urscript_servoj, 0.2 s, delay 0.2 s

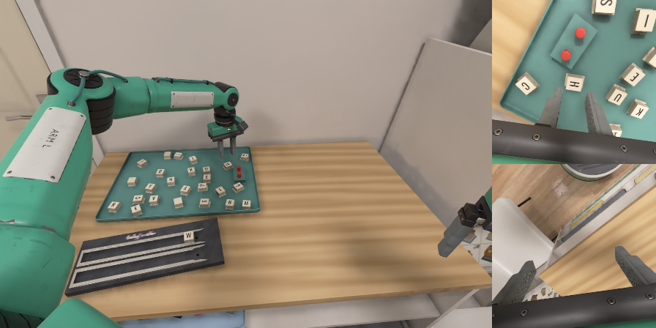R joints 108 52 -89 123 -73 97 -108, 454 -212 231, 0 0 -100, 0 100 0, 110. L joints 104 39 -122 64 110 -74 73, 733 389 70, 0 0 -100, -80 59 0, 32. Torso joints 592. Base. Head 25 38. Camera 134 37 556, 72 33 -61, 42 -91 0
servoj([1.8764, 0.9143, -1.5447, 2.1497, -1.2681, 1.6901, -1.8851]) # right
rq_move(0) # right
servoj([1.8081, 0.6846, -2.1318, 1.1247, 1.9227, -1.2864, 1.2738]) # left
rq_move(181) # left
set_torso([0.592])
set_base([0.000, 0.000, 0.0000])
set_head([0.4353, 0.6553])

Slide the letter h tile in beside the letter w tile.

servoj([1.8771, 0.9142, -1.5442, 2.1490, -1.2671, 1.6908, -1.8854]) # right
servoj([1.7684, 0.6697, -2.1635, 1.1100, 1.9347, -1.2279, 1.2817]) # left
set_base([0.000, 0.000, 0.0001])
set_head([0.4335, 0.6553])
